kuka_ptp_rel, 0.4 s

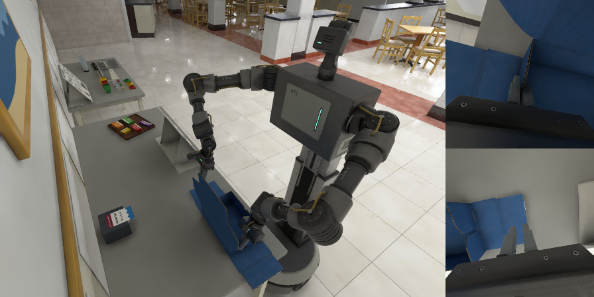R joints 83 37 -122 111 -53 -26 -22, 459 -268 883, 18 1 -98, 1 -100 0, 15. L joints 66 17 -117 97 -47 -55 -20, 491 127 810, 49 0 -87, 0 -100 0, 3. Torso joints 858. Base. Camera 866 530 1764, -44 -66 -62, -84 54 3

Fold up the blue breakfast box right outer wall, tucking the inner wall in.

R: PTP_REL {A1 -2.44, A2 4.70, A3 -0.67, A4 -2.09, A5 5.01, A6 -1.36, A7 -8.05}
R: GRIP(14.3)
L: PTP_REL {A1 0.02, A2 0.10, A3 -0.11, A4 0.00, A5 0.30, A6 0.06, A7 -0.19}
L: GRIP(3.2)
